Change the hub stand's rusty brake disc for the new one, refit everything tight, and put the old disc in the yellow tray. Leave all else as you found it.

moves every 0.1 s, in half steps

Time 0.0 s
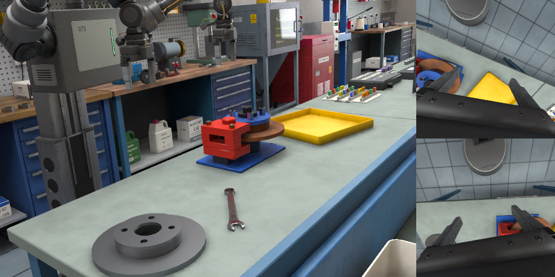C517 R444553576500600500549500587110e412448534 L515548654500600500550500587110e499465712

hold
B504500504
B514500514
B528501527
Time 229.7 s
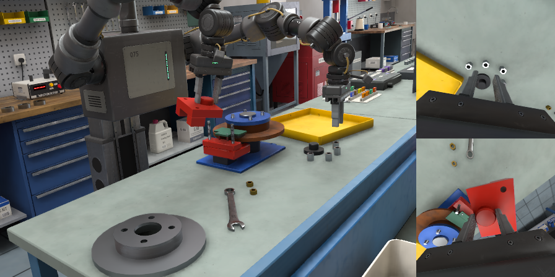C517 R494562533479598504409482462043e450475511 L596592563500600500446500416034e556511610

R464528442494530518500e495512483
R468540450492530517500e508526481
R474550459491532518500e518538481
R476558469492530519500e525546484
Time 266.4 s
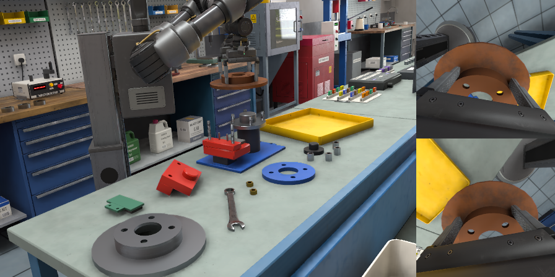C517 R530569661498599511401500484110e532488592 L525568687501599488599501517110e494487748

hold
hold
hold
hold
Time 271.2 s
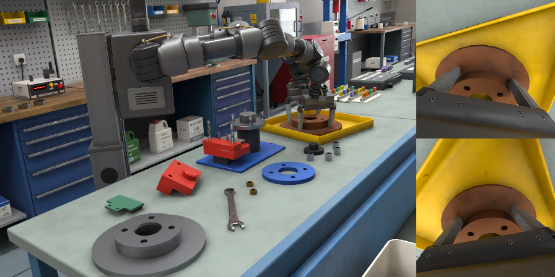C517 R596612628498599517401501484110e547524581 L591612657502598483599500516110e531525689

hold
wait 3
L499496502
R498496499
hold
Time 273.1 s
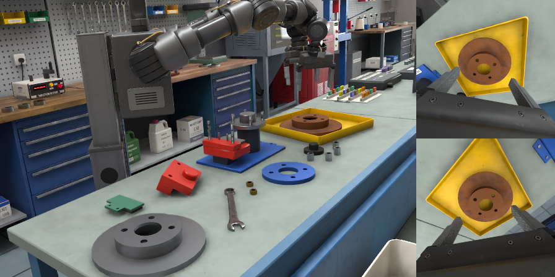C517 R595573630498599517401501484109e541500584 L590574659503598483599500516110e526501688

R500480503 L499480502
L502494501
R501500498
hold
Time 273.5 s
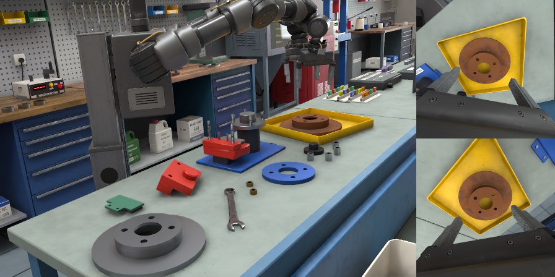C517 R595572631498599517401500484109e540499585 L591572659502598483599500516110e525499688

hold
hold
B500500498
B499500492
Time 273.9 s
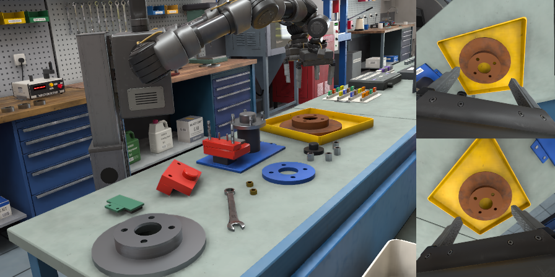C517 R595572630498599517401500485109e540499585 L591572659502598483599500516110e525499687

B498500482
R498500499502500501500 B497500472
R499498494 L499498494 B496500464
B495500455
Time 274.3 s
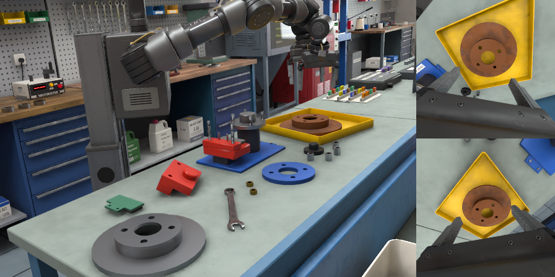C517 R594572615499598517400500494109e536499577 L592572644501598482600500507110e529500680

B495500448
R498500499 L500500497 B494500441
R498500499 B493500434
B492500430
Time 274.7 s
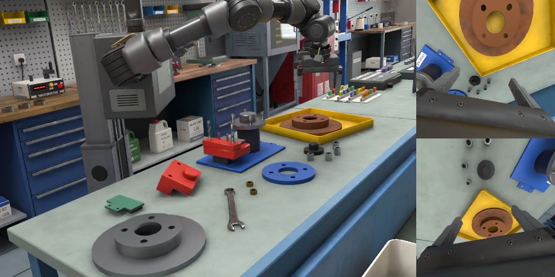C517 R587572584502598517401500512109e524499558 L591572613497598483599500488110e535500661

R497498498 L497498498 B492501425
B492501422
B491501420
B491501419
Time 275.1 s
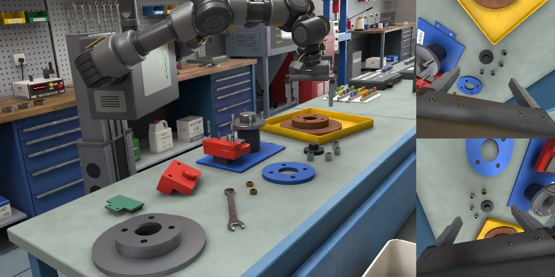C517 R570572547506598517406500535109e503499537 L580572574493598484594501465110e537500635

B491501418
L497498500498502499500 B491501419
B492501423
L499498502500500500500 B492501426
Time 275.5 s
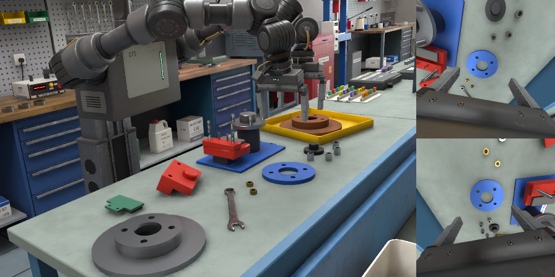C517 R544572515510598515418500557109e476499522 L560572539490598485582500443110e534499608

B492501430
L503500502 B493501434
B494501440
B495500448
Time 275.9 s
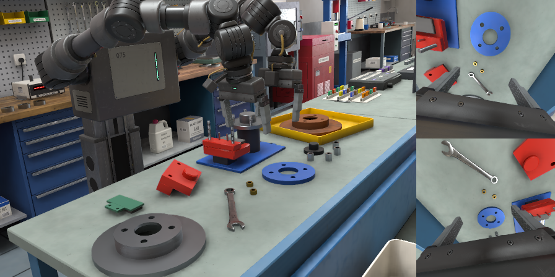C517 R518572495513598513430500571109e452499514 L539572515487598488570500428110e525500587

R503500502 B495500456
L502500504 B496500463
B497500472
L503498502 B498500481
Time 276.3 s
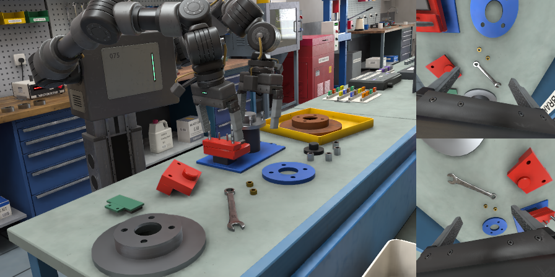C517 R503572487514598511438500578109e438499512 L526572505486598489562500422110e519500576

R502500501 B499500490
R504500501 L503500502 B502500493
L503500502 B507500485
B513500469
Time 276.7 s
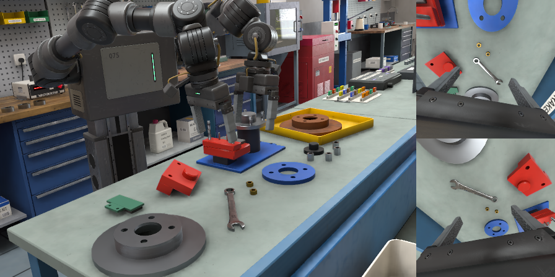C517 R500571483514599510441500580109e435499511 L523571500486598489559500419110e518499572

R495502493 L498502493 B519499454
B524499442
L493502492 B528499434
R498500499 B530498429
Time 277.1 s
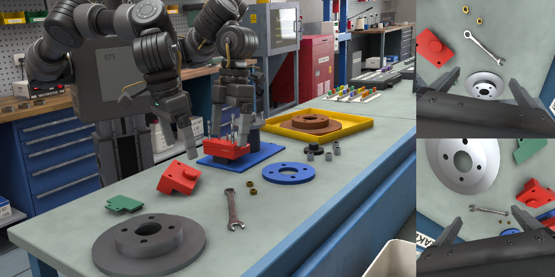C517 R478572460516598508456500590109e421499501 L504572472484598492544500410110e513500548

L499500502 B530498428
B528498432
B526498438
B522499447
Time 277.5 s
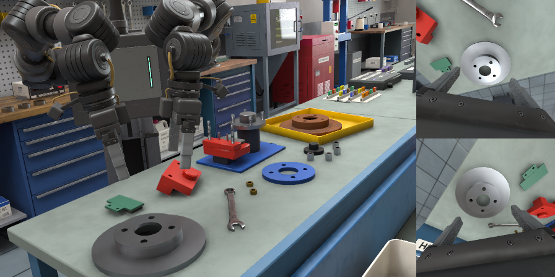C517 R449572440517598505475500597109e401499491 L477572447483598496525500403110e501500518

L502498504 B517499460
R503498505 B511500474
R506498505 L506496505 B505500489
R506498505 L506496505
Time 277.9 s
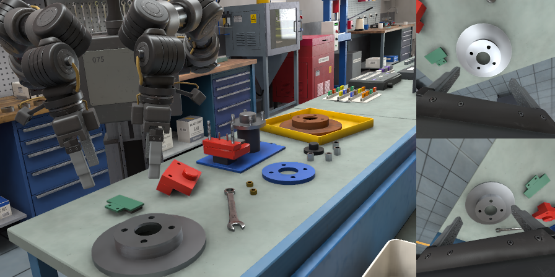C517 R439572435518598504481500598109e392499489 L468572440483599497518500402110e494500507

hold
hold
R498500499
hold
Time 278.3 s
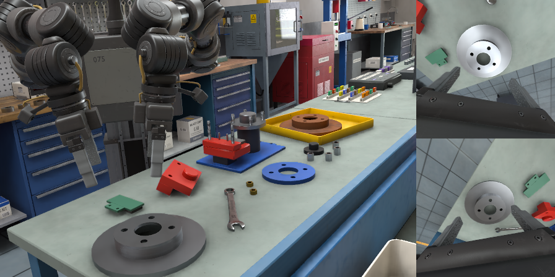C517 R440572435517598503481500598109e393499489 L468572441483598497519500402110e495499507

hold
hold
R506514502500496500500 L503514505500496500500
R509534502500494500500 L507534508500494500500
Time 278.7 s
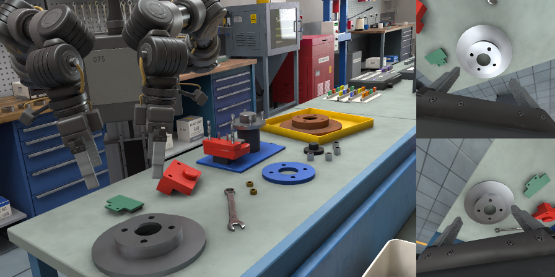C517 R441574436517598504479500598109e393500489 L469574442483598497520500402110e496500507

R517564501500488500500 L516564512500488500500
R524586501500482500500 L522586517500482500500
R529598502500480500500 L524596521500482500500
R529592502500482500500 L521590519500482500500
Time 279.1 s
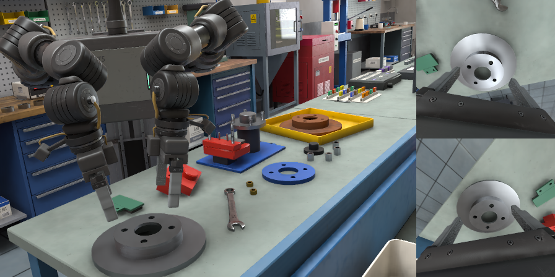C517 R446592436516598506467499594109e397511487 L473592445484599495532500405110e508509506

R518572504500488500500 L512572514500488500500
R506546502 L504546508
R500528500 L499528504500498500500
R500518500 L500516500
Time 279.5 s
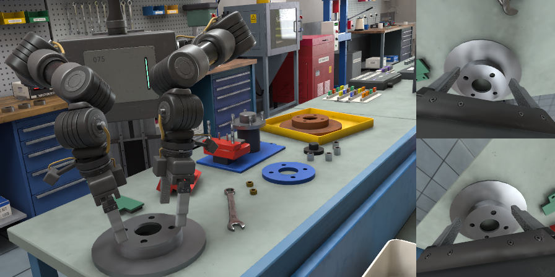C517 R447602436516598507464499593109e401520486 L474602447484598494536500407110e513516505

R500510500 L500512500
R502508501 L502508501
L502504501
R500502500 L500502500
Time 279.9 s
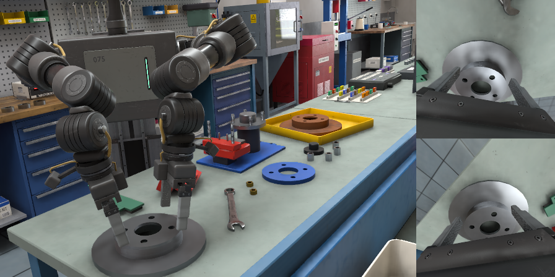C517 R448604436516598507464500593109e401521486 L474604447484598494536500407110e513517505

hold
hold
hold
R500506503 L502504501
R500512503 L502510501
